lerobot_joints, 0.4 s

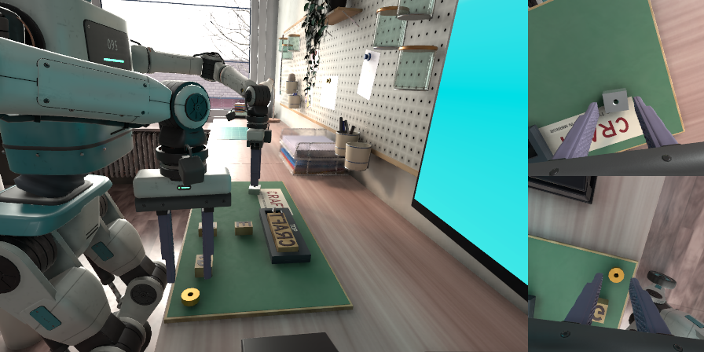R joints 80 73 -94 121 -100 80 -51, 366 -320 806, 0 0 -100, -98 -18 0, 44. L joints 88 36 -104 94 -93 75 53, 479 169 792, 0 0 -100, 11 99 0, 58. Torso joints 319. Base. Camera 458 -713 1104, 5 94 -32, 100 -4 4
{"right_j1.pos": 79.5, "right_j2.pos": 72.6, "right_j3.pos": -94.0, "right_j4.pos": 121.2, "right_j5.pos": -100.3, "right_j6.pos": 79.9, "right_j7.pos": -51.0, "right_grip.pos": 34, "left_j1.pos": 88.3, "left_j2.pos": 35.8, "left_j3.pos": -104.3, "left_j4.pos": 94.2, "left_j5.pos": -92.6, "left_j6.pos": 74.8, "left_j7.pos": 52.5, "left_grip.pos": 45, "t1.pos": 319.1, "forward.pos": 0.0, "left.pos": 0.0, "turn_left.pos": 0.0}

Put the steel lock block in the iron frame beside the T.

{"right_j1.pos": 79.5, "right_j2.pos": 72.6, "right_j3.pos": -94.0, "right_j4.pos": 121.2, "right_j5.pos": -100.3, "right_j6.pos": 79.9, "right_j7.pos": -51.0, "right_grip.pos": 34, "left_j1.pos": 85.8, "left_j2.pos": 34.9, "left_j3.pos": -105.2, "left_j4.pos": 92.7, "left_j5.pos": -94.4, "left_j6.pos": 72.7, "left_j7.pos": 52.3, "left_grip.pos": 27, "t1.pos": 319.1, "forward.pos": 0.0, "left.pos": 0.0, "turn_left.pos": 0.0}
